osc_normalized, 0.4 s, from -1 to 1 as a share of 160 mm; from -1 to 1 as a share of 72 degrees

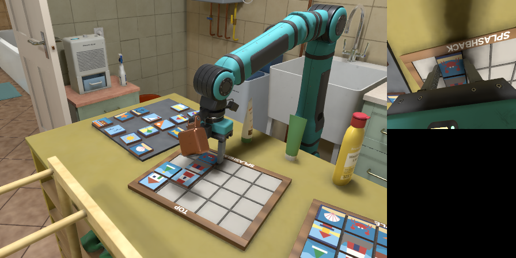R 636 -14 25, 0 0 -100, -20 98 0, 56. Camera 1180 494 507, -60 -64 -47, -73 68 1

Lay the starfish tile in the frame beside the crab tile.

[0.001, -0.009, 0.091, 0.000, 0.000, 0.000, -0.26]
